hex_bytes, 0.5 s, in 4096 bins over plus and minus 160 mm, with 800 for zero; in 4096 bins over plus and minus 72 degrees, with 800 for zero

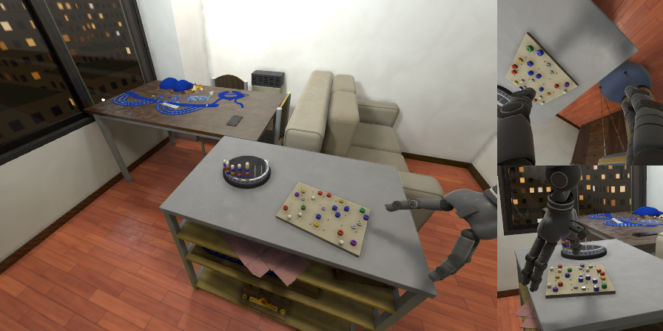R 435 487 316, -44 89 13, 20 24 -95, 152, tips 0 -92 177, 15 90 178, -15 90 178. Base. Camera 625, 0 61 79, 100 1 0

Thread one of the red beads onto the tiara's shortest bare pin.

6877208CD7EC7E8603000800800800800800800800800800800800800
